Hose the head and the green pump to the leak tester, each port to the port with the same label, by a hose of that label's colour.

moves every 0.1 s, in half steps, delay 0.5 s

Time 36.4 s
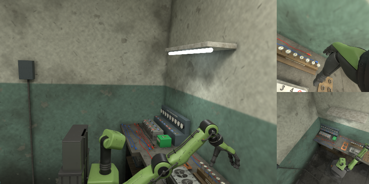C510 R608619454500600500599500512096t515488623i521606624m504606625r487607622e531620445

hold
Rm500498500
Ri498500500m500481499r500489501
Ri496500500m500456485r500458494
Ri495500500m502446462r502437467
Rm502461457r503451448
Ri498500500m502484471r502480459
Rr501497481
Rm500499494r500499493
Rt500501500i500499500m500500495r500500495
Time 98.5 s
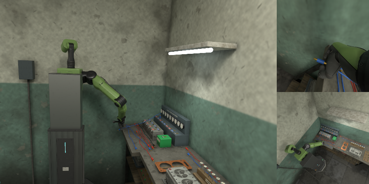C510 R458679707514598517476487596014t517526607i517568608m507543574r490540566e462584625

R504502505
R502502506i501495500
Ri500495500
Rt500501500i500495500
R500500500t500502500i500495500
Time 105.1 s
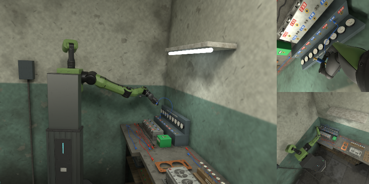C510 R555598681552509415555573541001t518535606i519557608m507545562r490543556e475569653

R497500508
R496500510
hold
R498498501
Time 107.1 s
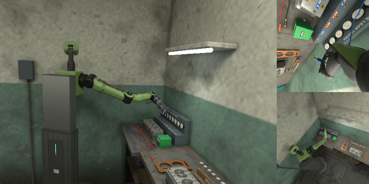C510 R562605631533509406563573529001t518535606i519557608m507545562r490543556e478578624

R500546500e500546500
R501548502e500546500
R501546502e500546500
R498546501e500546500
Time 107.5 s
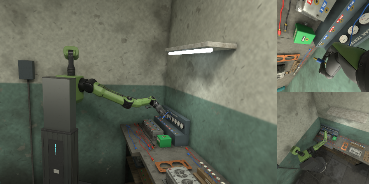C510 R562616631533509406562573529001t518535606i519557608m507545562r490543556e478588624

R500544500e500544500
R500546500e500546500
R500548500e500548500
R500544500e500546500
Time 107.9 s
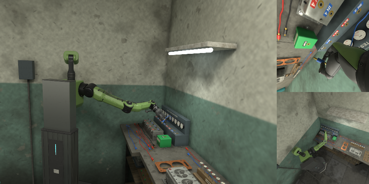C510 R562626631533509406562573529001t518535606i519557608m507545562r490543556e478598624

R501536502e502542499
R499522503e502530499
R498510501t503523486i506476478
hold
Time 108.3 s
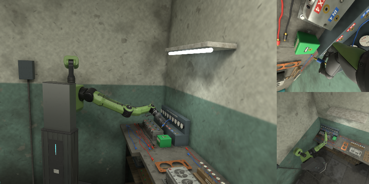C510 R562636631533509406562573529001t518535606i519557608m507545562r490543556e478608624

hold
hold
hold
hold
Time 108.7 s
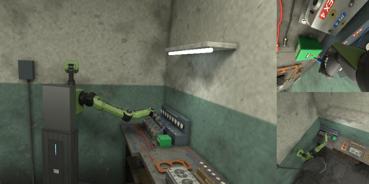C510 R562642631533509406562573529001t518535606i519557608m507545562r490543556e478614624

hold
hold
hold
hold
hold
